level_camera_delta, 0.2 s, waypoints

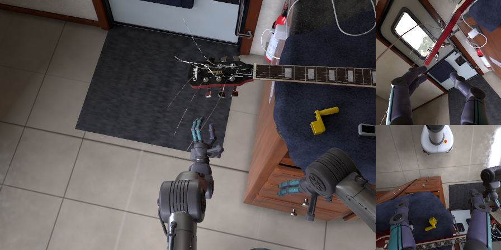R 236 850 193, 0 100 0, -98 0 21, 83, tips 0 -50 96, 8 49 97, -8 49 97. L 44 1034 425, 10 1 99, 66 74 -8, 33, tips 0 23 96, 8 -22 97, -8 -22 97. Camera 1961, 0 93 38, 100 0 0

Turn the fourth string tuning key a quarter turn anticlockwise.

R500500500 L500500498500500500501t500500500i500500500m500500500
